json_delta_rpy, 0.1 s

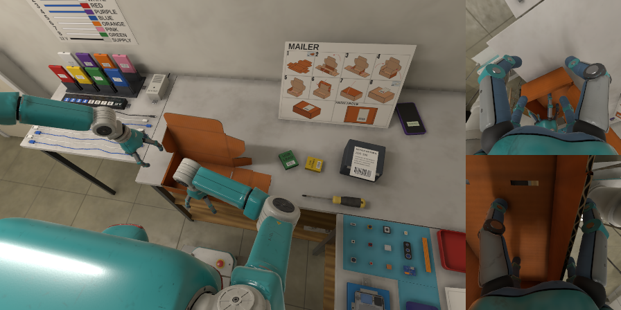R 364 -40 770, 3 0 -100, -68 74 -2, 126, tips 0 -73 123, 73 0 123, 0 73 123, -73 0 123. L 460 180 875, 8 -20 -98, 96 28 2, 88, tips 0 51 123, 50 0 123, 0 -51 123, -51 0 123. Base. Camera 93 -316 1653, 44 20 -87, 20 -97 -13

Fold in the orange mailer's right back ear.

{"right": {"grip": 0.93}, "left": {"position": {"x": -0.3, "y": -0.3, "z": -0.4}, "rotation": {"roll": -0.1, "pitch": -0.1, "yaw": 0.4}, "grip": 0.74, "thumb": {"thumb_x": 0.0, "thumb_y": 3.8, "thumb_z": 0.0}, "index": {"index_x": 5.1, "index_y": 0.0, "index_z": 0.0}, "middle": {"middle_x": 0.0, "middle_y": -5.3, "middle_z": 0.0}, "ring": {"ring_x": -4.1, "ring_y": 0.0, "ring_z": 0.0}}}
